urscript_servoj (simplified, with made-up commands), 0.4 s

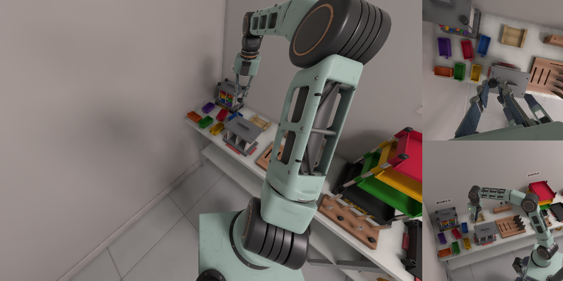R joints 23 34 28 74 -15 76 -154, 591 -48 243, 0 0 -100, -35 -93 -1, 23. Torso joints 339. Base. Camera -4 131 647, 63 -3 -78, -6 -100 0
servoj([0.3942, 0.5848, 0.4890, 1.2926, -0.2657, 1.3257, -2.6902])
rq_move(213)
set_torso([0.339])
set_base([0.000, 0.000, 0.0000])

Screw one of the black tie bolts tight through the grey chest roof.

servoj([0.3949, 0.6328, 0.4738, 1.3971, -0.2909, 1.1800, -2.6685])
rq_move(255)
set_base([0.000, 0.000, -0.0002])
